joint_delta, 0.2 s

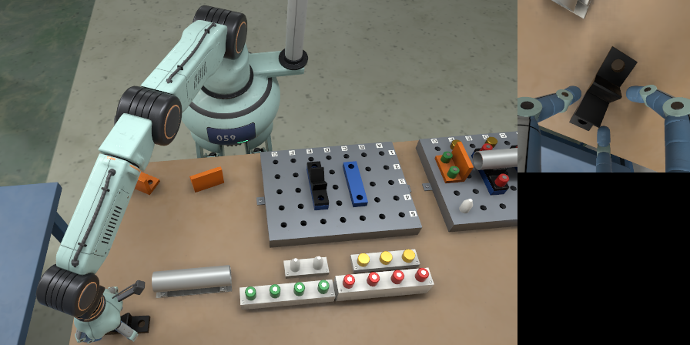R joints 24 68 35 2 72 -21, 611 -294 39, -4 0 -100, 100 -7 -4, 62, tips 0 -39 147, 34 19 147, -34 20 146. Torso joints 282. Base. Camera 909 19 961, -59 4 -81, 11 99 -3

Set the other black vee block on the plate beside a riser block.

R499512500500487500499t500500500i500500500m501500500 B500500500
